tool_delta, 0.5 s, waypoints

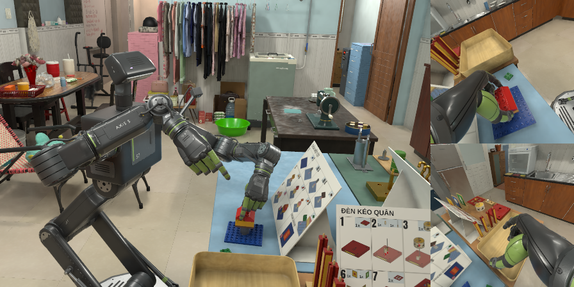R 24 387 909, 62 76 19, 29 0 -96, 54, tips 15 0 124, 14 94 125, 7 43 74, -10 40 66, -21 39 60. L 112 648 1148, -31 95 4, 14 1 99, 40, tips 15 -8 124, 15 -81 125, 6 -45 63, -10 -43 56, -22 -42 51. Base. Camera 739, 1 33 94, 100 -3 0

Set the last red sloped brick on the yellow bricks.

R500500500500500500499t500501500i500500500m500500499r500500499l500500500 L500501500499500501503t500503500i500496500m500501501r500500499l500500500 B500500500
